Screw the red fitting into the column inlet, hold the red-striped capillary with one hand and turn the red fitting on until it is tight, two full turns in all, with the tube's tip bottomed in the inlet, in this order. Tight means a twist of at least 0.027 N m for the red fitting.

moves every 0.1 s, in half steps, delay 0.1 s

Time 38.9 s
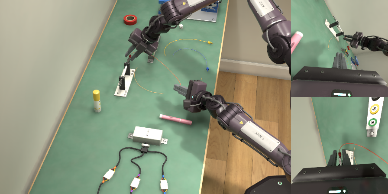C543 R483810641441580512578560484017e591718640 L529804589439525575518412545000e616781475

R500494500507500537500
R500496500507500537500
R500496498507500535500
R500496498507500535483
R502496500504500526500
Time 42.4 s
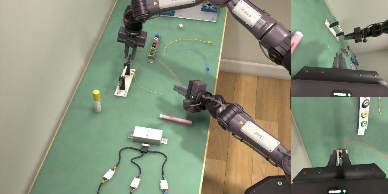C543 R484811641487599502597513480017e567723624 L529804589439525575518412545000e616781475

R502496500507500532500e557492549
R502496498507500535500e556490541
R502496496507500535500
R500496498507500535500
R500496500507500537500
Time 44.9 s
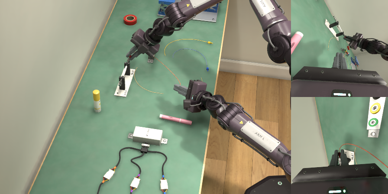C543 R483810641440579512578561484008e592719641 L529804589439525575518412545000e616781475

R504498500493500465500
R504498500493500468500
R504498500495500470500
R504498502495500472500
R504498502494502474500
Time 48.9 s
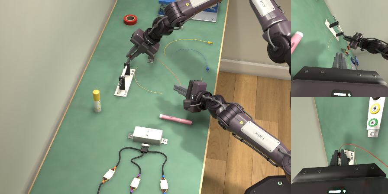C543 R484810641442580512579559484008e592720641 L529804589439525575518412545000e616781475

R504498500493500467500
R504498500495500468500
R504498500495500472500
R504498500496502476500 L504498498500500500500
R504498502494502476500
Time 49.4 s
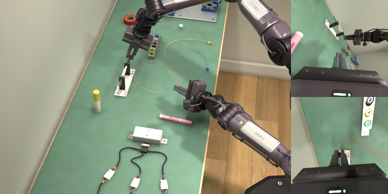C543 R484811641470595506593530481008e579725635 L529804589439526575518412545000e616781475

R504498502494500474500 L504498500
R504498500496500480500e446494437
hold
R502498500
hold
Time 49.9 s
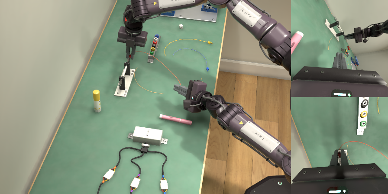C543 R484811641489599501597511479008e567724623 L529804589439526575518412545000e616782475

hold
R502498500502500500510
R502498500502500500509
hold
hold
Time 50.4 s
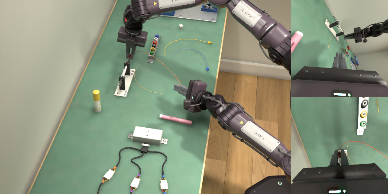C543 R484811641489599502597511480008e567723623 L529804589439526575518412545000e616781475

hold
hold
R506496501501500508500
R504496502504500518500
R504496500506500526500
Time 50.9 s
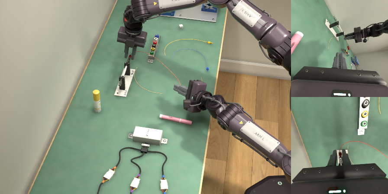C543 R484811641487599503597514480017e568723625 L528804589439526575518412545000e616781475

R502496498507500530500e555508555
R502496498507498530500e552498541
R502496498507498532500
R500496498507500535500
R500496498507500537500
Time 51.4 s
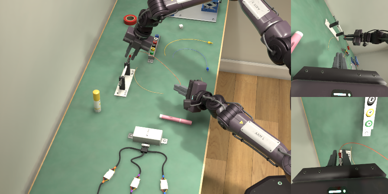C543 R484811641461592508590540482017e584723638 L529804589439526575518412545000e616781475

R502496500507500537500
R502496500507500535500
R500496500507500535500
R500496500507500537500
R502496500507500537500
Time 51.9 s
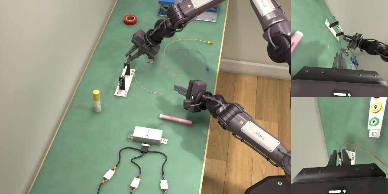C543 R483810641432572514571569486017e595720642 L529804589439526575518412545000e616781475

R502494500507498537500
R500494500507498537500
R502496500505500530483
R502498498501500516500
hold
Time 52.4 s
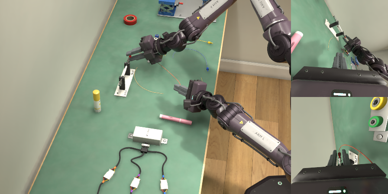C543 R483810641413545517544589491017e596722644 L529804589439526575518412545000e616781475

R502496500500500500500
R504498500499500490500
R504500498496500476500
R504500498493500467500
R504500500493500463500
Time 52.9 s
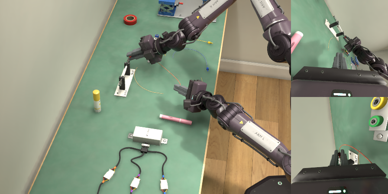C543 R483810641416551517550586489008e596721644 L529804589439526575518412545000e616781475

R504500500493500465500
R504500500493500465500
R504500500493500465500e467510491
R504498500493500465500
R504498500493500467500
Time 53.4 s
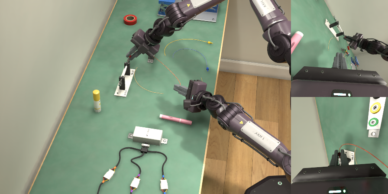C543 R483810641439579512577562484008e593721642 L529804589439526575518412545000e616781475

R504498500493500467500
R504498500495500468500
R504498500495500472500
R504498500496500476500
R504498502496500476500
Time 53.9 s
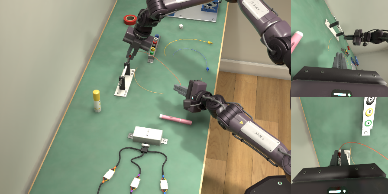C543 R484811641468594506593533481008e580726637 L529804589439526575518412545000e616781475

R504498502496500476500
R504498502496500478510
R504498500497500484509
hold
hold
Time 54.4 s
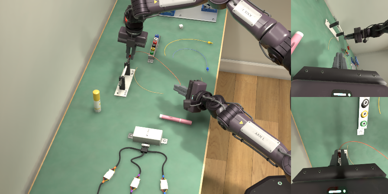C543 R484811641489599501597511480008e567725624 L529804589439526575518412545000e616781475

R504498500502500502500
R504496500503500510500
R502496502504500520500
R502496502506500526500e547510552
R502496500506500526500e550502544
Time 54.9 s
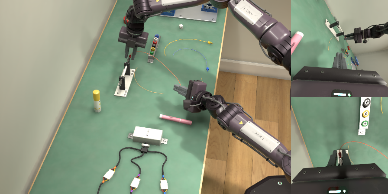C543 R484811641482598503596518480017e571726630 L529804589439526575518412545000e616781475

R502494496507500528500e547494536
R502496498507500530500e547486528
R502496500507500532500
R502496500507500535500
R500496500507500537500
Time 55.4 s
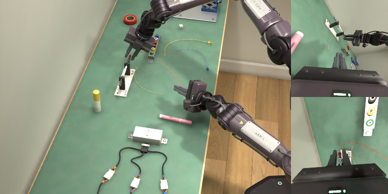C543 R483811641456590509588545482017e586723640 L529804589439526575518412545000e616781475

R502496500507500535500
R500496500507500535500
R500496500507500537500
R502496498507498537500
R502494500507498537500
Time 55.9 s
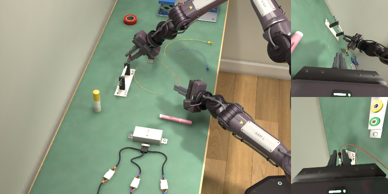C543 R483810641429569515567573486017e595720643 L529804589439526575518412545000e616781475

R500494500507500537500
R502496498505500534483
R502498498504500520500
R502496500503500508500
R502496500500500502500
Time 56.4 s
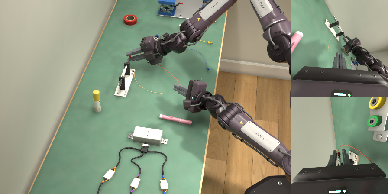C543 R483810641412544518543590491017e595722644 L529804589439526575518412545000e616781475

R504498500497500494500
R504498498496500480500
R504500498493500468500
R504500500493500465500
R504500500493500465500
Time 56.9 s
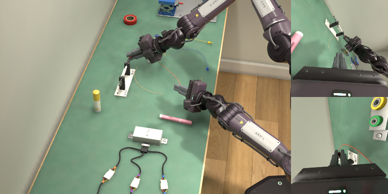C543 R483810641419556517555583489008e597721644 L529804589439526575518412545000e616781475

R504500500493500465500
R504500500493500465500
R504498500493500465500
R504498500493500465500
R504498500493500467500e448522483
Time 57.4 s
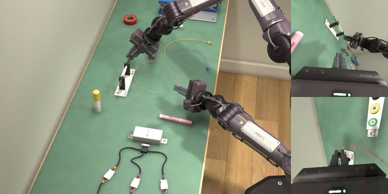C543 R483810641443582512580558484008e592722642 L529804589439526575518412545000e616781475

R504498500493500468500
R504498500493500472500
R504498500496500476500e450528476
R504498502496500478500
R504498502496500478500
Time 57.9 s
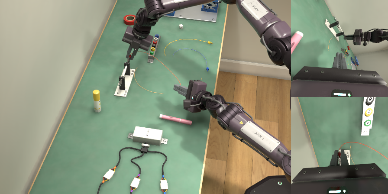C543 R484811641470595506593530481008e579728637 L529804589439526575518412545000e616781475

R504498502496500478500
R504498500496500480500
R504498500499500488500e464490453
hold
hold
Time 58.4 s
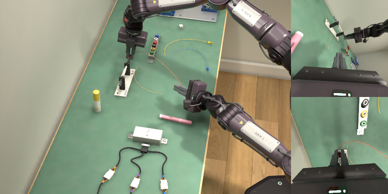C543 R484811641489599501597511480008e567726624 L529804589439526575518412545000e616781475

hold
R502498500502500500510
R502498500502500500509
hold
R502498500500500502500
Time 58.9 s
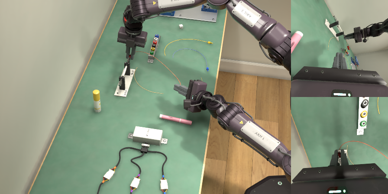C543 R484811641489599502597511480008e566725623 L529804589439526575518412545000e616781475

hold
hold
R506496501503500506500
R506496501503500516500
R504496502504500522500
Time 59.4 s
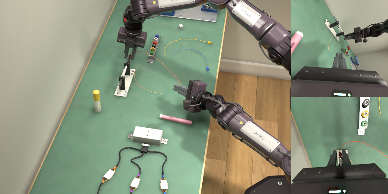C543 R484811641487599503597513480017e568725625 L528804589439526575518412545000e616781475

R502496500504500524500
R502496498506500526500e546510542
R502496496506500526500e547490530
R502494498507500530500
R502494500507500533500
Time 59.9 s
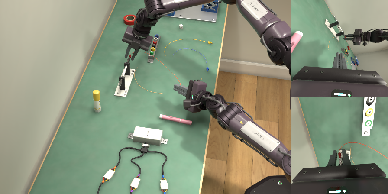C543 R484811641465593507592536481017e581727638 L529804589439526575518412545000e616781475

R502496500507500535500 L504498500
R502496500507500535500
R500496500507498537500
R500496500507498537500
R502496500507500537500
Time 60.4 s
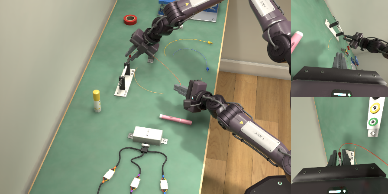C543 R483810641437576513575565485017e594722643 L529804589439526575518412545000e616781475

R502496500507500537500
R500494500507500537500
R500494498507500535483
R502496498505500528500
R502498500501500516500
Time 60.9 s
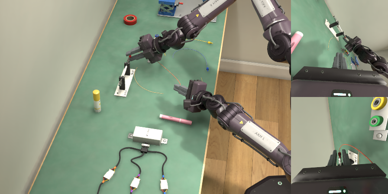C543 R483810641415549517548587490017e597722644 L529804589439526575518412545000e616781475

R502496500
R502498500500500498500
R502498500499500488500
R502500500496498474500
R502500500493500467500
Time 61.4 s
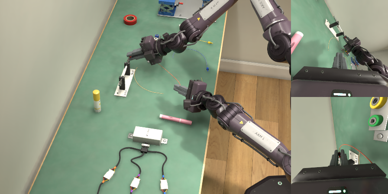C543 R483810641413547518546588490008e596722644 L529804589439526575518412545000e616781475

R504500500493500465500
R504500500493500465500
R504500500493500465500
R504500500493500465500
R504500500493500465500e457518488
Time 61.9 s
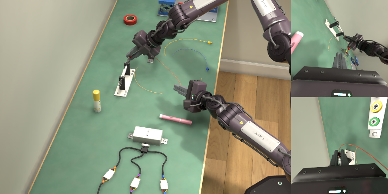C543 R483810641434574513573567485008e595722644 L529804589439526575518412545000e616781475

R502500500493500465500
R502498500493500467500
R502498500493500470500
R502498500496500476500
R504498502496500480500
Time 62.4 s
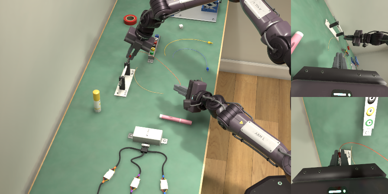C543 R484811641463593507591538482008e583727640 L529804589439526575518412545000e616781475

R504498502496502480500
R504498504496502478500
R504498502496500478500
R504498502498500482510e448482436
R504498500499500490509
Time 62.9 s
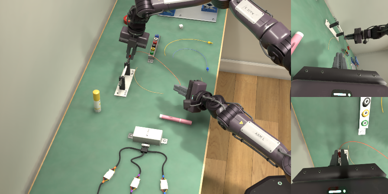C543 R484811641484599502597517480008e570727629 L529804589439526575518412545000e616781475

hold
hold
hold
hold
R502498500
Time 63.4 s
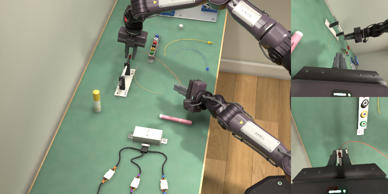C543 R484811641488599502597512479018e567726625 L529804589439526575518412545000e616782475

R502496500503500510500
R504496502506500520500
R506496501504500524500
R504496500504500524500e545518548
R500496496506498524500e541504534
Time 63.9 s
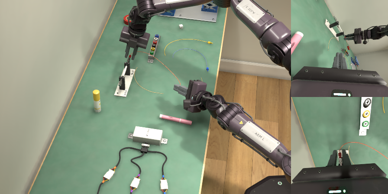C543 R484811642477597505595524480017e575728634 L529804589439526575518412545000e616782475

R500496496506498524500e538490523
R502496498507500528500
R502496500507500533500
R502496500505500538500
R502496500505500538500
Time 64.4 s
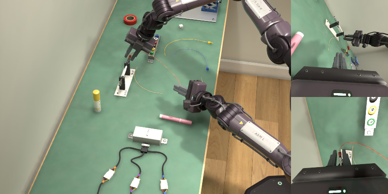C543 R483811641453588510586548483017e588725641 L529804589439526575518412545000e616782475

R502496500507500537500
R500496500507500535500
R500496500507500535500
R500494500507500537500
R502494500507500537500
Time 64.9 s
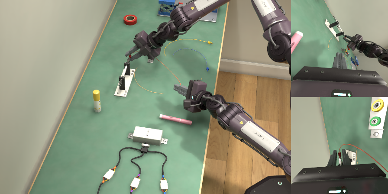C543 R483810641426566515564575487017e597722644 L529804589439526575518412545000e616782475

R502494500507500537483
R502496498504500526500
R502496498503500512500
hold
R502498500500498498500
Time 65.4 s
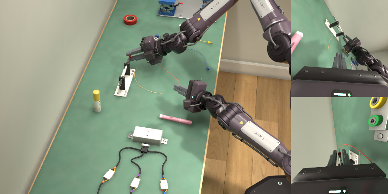C543 R483809641412544518543590491011e596723645 L529804589439526575518412545000e616782475

R502498500497498486500
R502500500493500472500
R502500500493500465500
R502500500493500465500
R502500500493500465500
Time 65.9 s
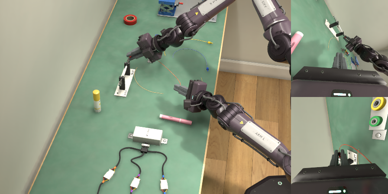C543 R483810641421560516558580488008e597722644 L529804589439526575518412545000e616782475

R504500500493500465500
R504500500493500465500
R502500500493500465500
R502500500493500465500e448524485
R502498500493500467500
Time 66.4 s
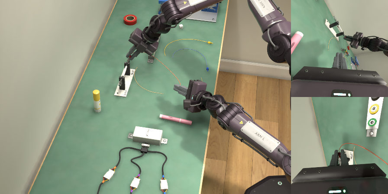C543 R484810641447584510582554483008e591724643 L529804589439526575518412545000e616782475

R502498500495500470500
R502498500496500476500
R504498502496502480500
R504498502496502482500
R504498502496500480500
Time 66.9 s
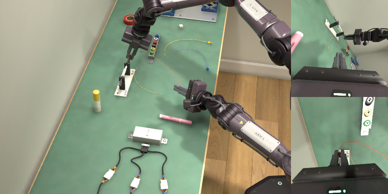C543 R484811641472596505594529481008e578730637 L529804589439526575518412545000e616782475

R504498502496500478500e444476433
R504498500496500482500
R502498500499500490500
hold
hold
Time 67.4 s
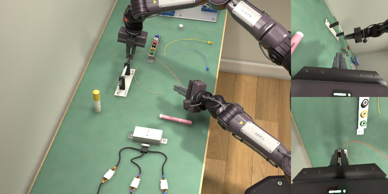C543 R484811641489599501597511480008e567726624 L529804589439526575518412545000e616782475

R502498500
R502498500502500502510
R502498500502500502509
hold
hold
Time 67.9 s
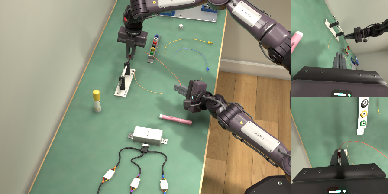C543 R484811641489599502597512480008e567726624 L529804589439526575518412545000e616782475

hold
hold
R506498501500500504500
R506496501503500512500
R504496502504500520500
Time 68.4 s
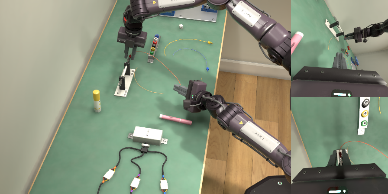C543 R484811641487599502597513480017e567726625 L528804589439526575518412545000e616782475

R502496500504500524500e547516552
R502498498506500526500e546508544
R502496496506500526500e543496532
R502496498504500526500
R502496500507500530500e546484522
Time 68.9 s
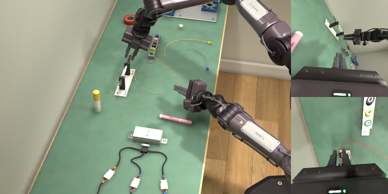C543 R484811641467594507592534481017e581727638 L529804589439526575518412545000e616782475

R502496500507500535500
R502496500507500537500
R502496500507498537500
R502496500507498535500
R500496500507500535500
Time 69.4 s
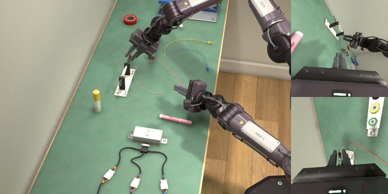C543 R483810641439578512576563485017e593722643 L529804589439526575518412545000e616782475

R500494500507500537500
R500494500507500537500
R500494498507500537500
R502496498507500533483
R504496500504500522500
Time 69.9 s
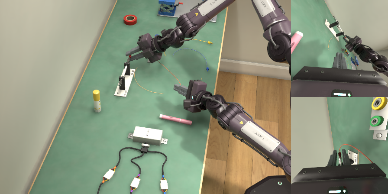C543 R483810641416552517551586490017e597722644 L529804589439526575518412545000e616782475

hold
hold
R502498498499500494500
R502500498496500478500
R502500498493498467500
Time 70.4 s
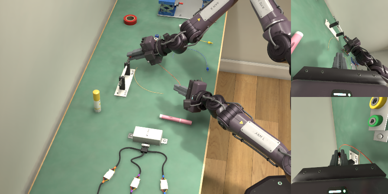C543 R483810641412545518544589491008e596722644 L529804589439526575518412545000e616782475

R502500498493500465500
R502500500493500465500
R502500500493500465500
R502500500493500465500
R502500500493500465500
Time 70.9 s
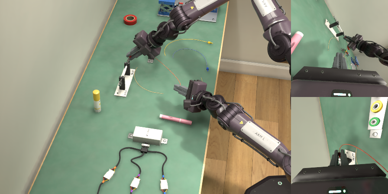C543 R483810641432572514571569486008e595722644 L529804589439526575518412545000e616782475

R502500498493500465500
R502500498493500465500
R502500498493500468500e442530479
R502498500493500472500
R504498500494500476500
